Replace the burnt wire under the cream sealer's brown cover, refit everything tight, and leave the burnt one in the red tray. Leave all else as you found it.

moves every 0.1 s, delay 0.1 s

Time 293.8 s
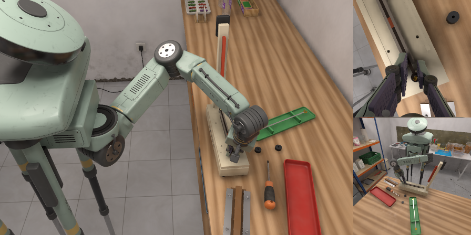C543 R547703424497593538592517464016e495641473

hold
hold
hold
hold
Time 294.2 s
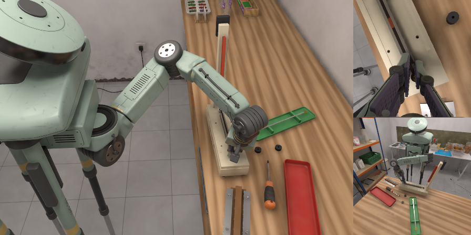C543 R547702424497592538592517465007e495641473

hold
R500501500499499500500
R500500500499496500500
R500498500499494500500
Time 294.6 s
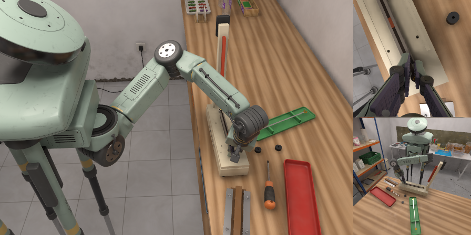C543 R547702424497593538592517466006e495641473

R500497500500492500500
R500495500500493500500
R501494500500497500500
R501492500e498493497
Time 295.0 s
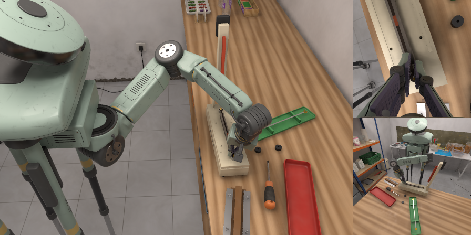C543 R547701424493593537595517474006e495641472

R500491500500500500500
R500490500
R500491500
R500494500
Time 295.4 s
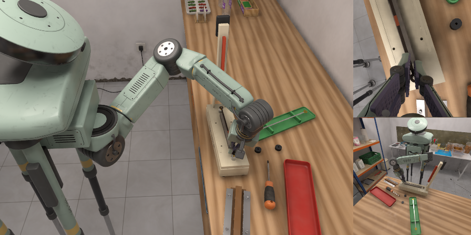C543 R547697424493593536595517475006e494638471

hold
R501499500
hold
R500500500
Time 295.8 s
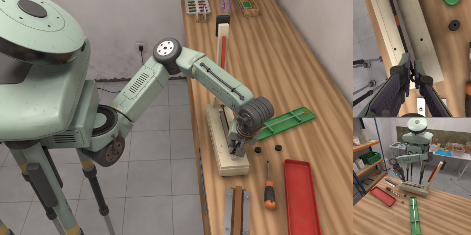C543 R547696424493593537595517475006e494638471

R500496499
R500488498
R504484490500502500500
R510487477500505500500
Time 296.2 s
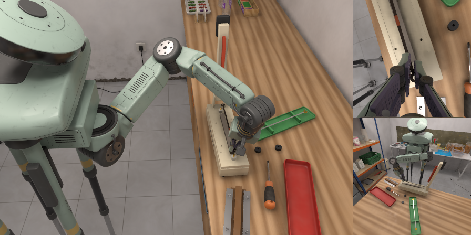C543 R547693423493593537595517475006e494637470

R515492465500507500500
R516497460500508500500e524498471
R517500458500508500500e524499469
R517501458500509499500e523501468
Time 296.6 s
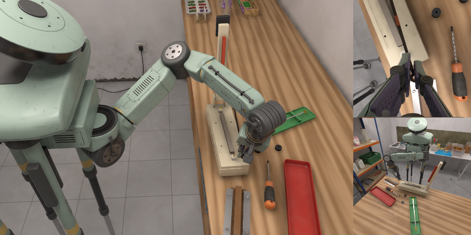C543 R553689410496593537592518466006e502636460

R517502459500509499500e522503468
R516502461499508499500e520504468
R513502467499507500500
R509502476500505500500
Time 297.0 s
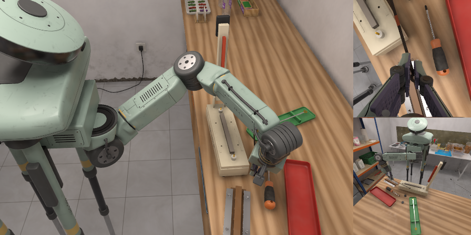C543 R560690392501593537588517455006e512637446

R506501486500503499500
hold
hold
hold
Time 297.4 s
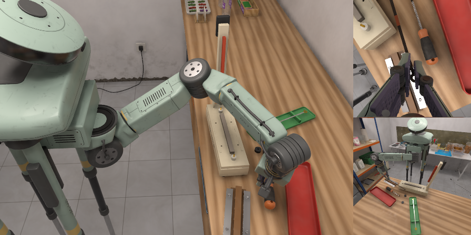C543 R563690385503593537585517450006e515638440

hold
B503498500
R500500500 B510491500
B520482500
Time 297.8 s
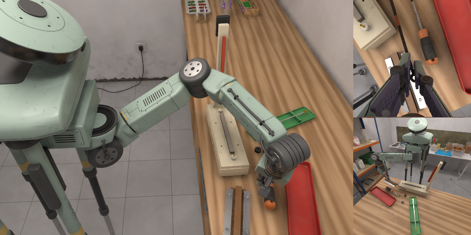C543 R563690385503593537585517450006e516638440

B530474500
B536468500
B539465499
B538466499
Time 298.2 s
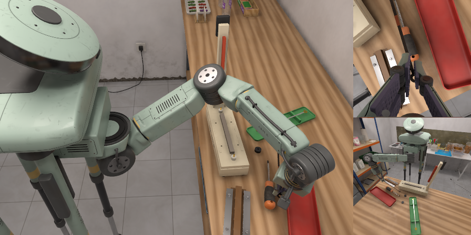C543 R575691375503593537585517450006e528638430

B535470500
B527476500
B517485500
B506494500
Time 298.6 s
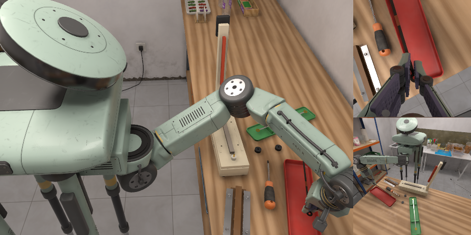C543 R591691361503593537585517450006e543638417

hold
hold
hold
hold
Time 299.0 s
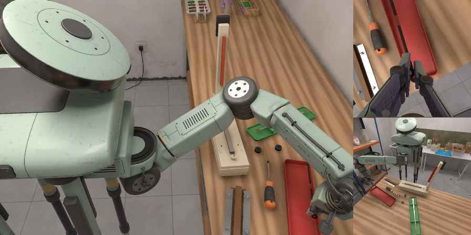C543 R592690360503593537585517450006e545638415

hold
hold
R500510500
R501521501
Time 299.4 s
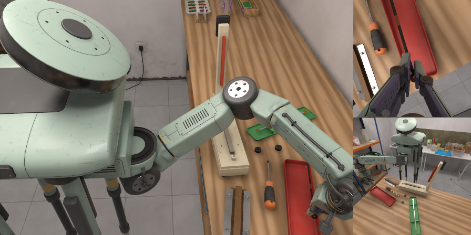C543 R592692360503593537585517450006e545639416

R502532502499500500500
R502538502e506517506
R502535502499499500500e505514504
R501527501
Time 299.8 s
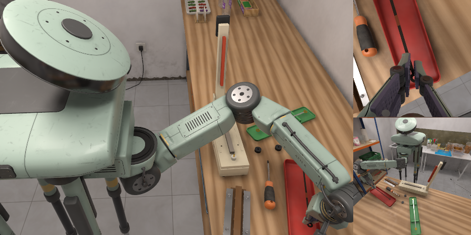C543 R593707361503593536585517451006e548646418

R500520500
R500517500
R500514500
R500513500
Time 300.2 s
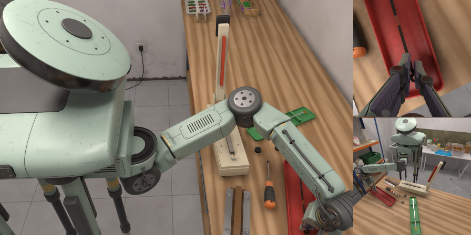C543 R593714361503593536586516451006e549649418

R500508500
R500502499500500500512
hold
hold
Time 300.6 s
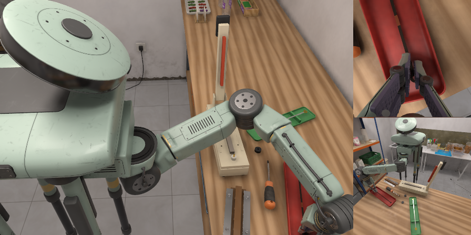C543 R593717361503593536585516451010e549651418

hold
hold
hold
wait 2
R500489501
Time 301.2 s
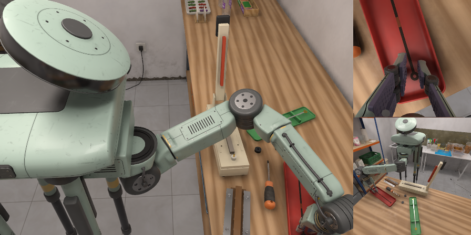C543 R593717361503593536585516451018e549651418

R500476503500500500518e494486501
R501465513499502501500e489482509
R503465525497504502500e484485520
R505478542496505502500e480492533
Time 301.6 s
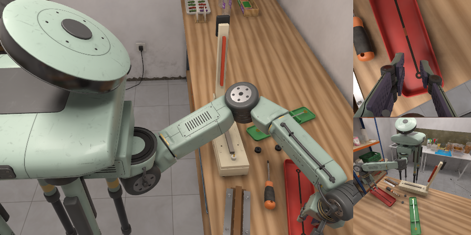C543 R594705364503594535584516449030e547646420

R505492555496507503500e476500542
R506499559495508503500e474506543
R507500561495508503500e472508541
R506500561495508503500e473509537
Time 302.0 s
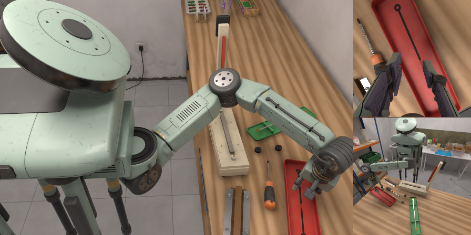C543 R596701388502596527578515439036e537645437

R506500560495507502500e473509533
R506500558495507502500e474509528
R506500560495508502500e477510524
R506499560495508502500e479509520
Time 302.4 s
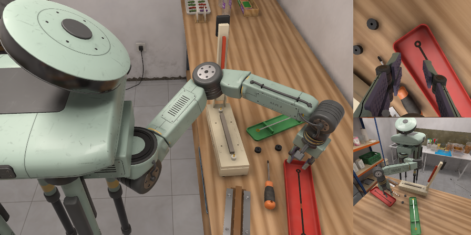C543 R600701418501598518568512428036e522650454

R506499559496508502500e482510516
R506499560496508501500e484510514
R506500560495508501500e489510511
R507500559495509501500e494509507
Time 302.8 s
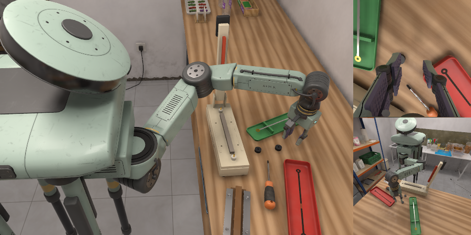C543 R602701441501599511560508420036e517654459

R507500558496509501500e497508503
R506500556496508500500e503506500
R505500552496507500500e508505497
R504499542497506500500e510503495
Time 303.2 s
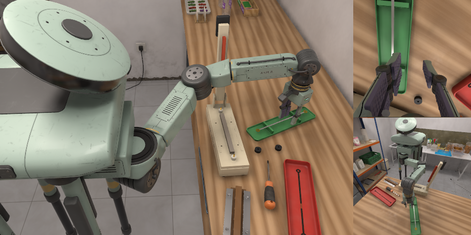C543 R605701467500600503550502413036e516658461

R504500528498504500500
R503500514
R501500504
hold
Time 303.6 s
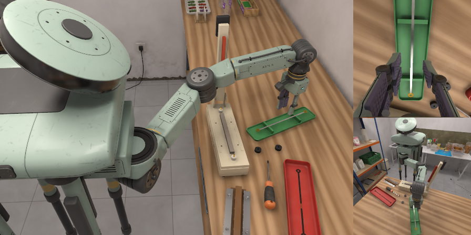C543 R606701477500600499545499411036e520659459

hold
R500512499501501500478
R499523499501502500500
R499527499
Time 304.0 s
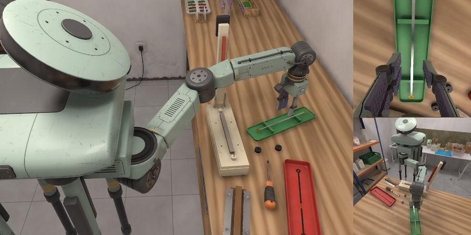C543 R606704477500600500544500410035e519660460

R500523499
R500519499
R500516500e498504502
R500509500
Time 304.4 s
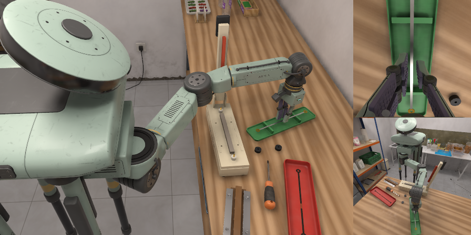C543 R606714477500600501544500410014e518665462

R500502500
hold
R500500500500501500486
hold
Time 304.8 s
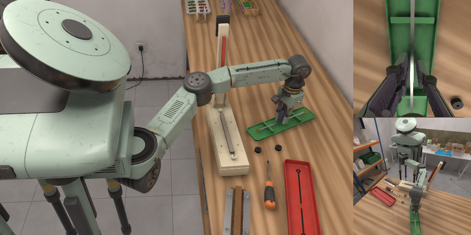C543 R606715477500600501544500410014e517666462

hold
hold
hold
hold
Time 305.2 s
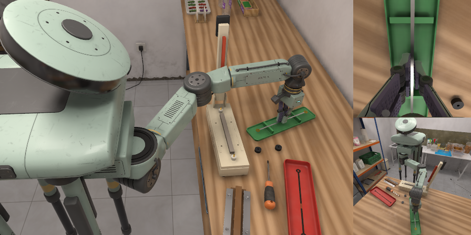C543 R606715477500600501543500410005e517666462

hold
hold
R500491500
R500480500
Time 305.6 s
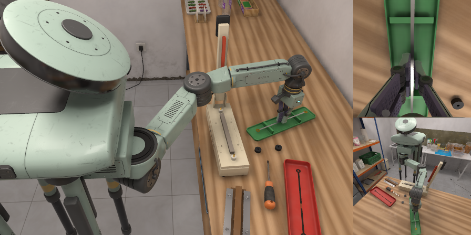C543 R606715477500600501543500410004e517666462

R500472500500499500500
R498470497500498500500
R492473487500492500500
R486479476500485500500e484487507
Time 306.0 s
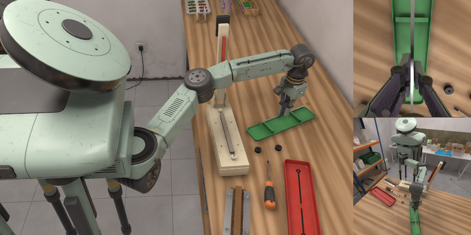C543 R605703476500600501546500411004e518661461

R481486467499480500500e480487509
R478490461499476501500
R476492458499474501500
R475491457499473500500
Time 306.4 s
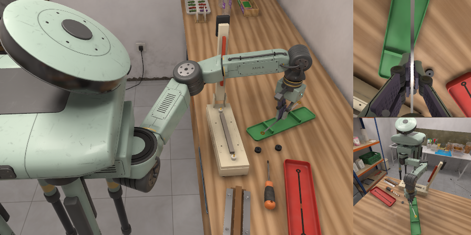C543 R596697461500600501571501430004e509656464

R475491457499473500500e481489505
R475491457499474500500e484485502
R476492457499474501500e486485500
R476492457499473501500e488486499
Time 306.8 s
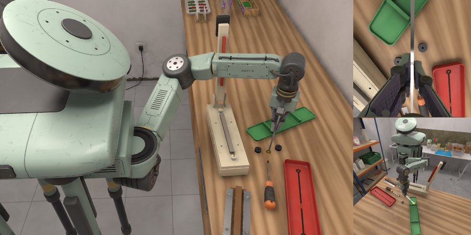C543 R584692440500600502595500468004e499649467

R477492460499475500500e490484497
R478492463499477500500e490483496
R483494470498482501500e494487496
R489497479499487501500
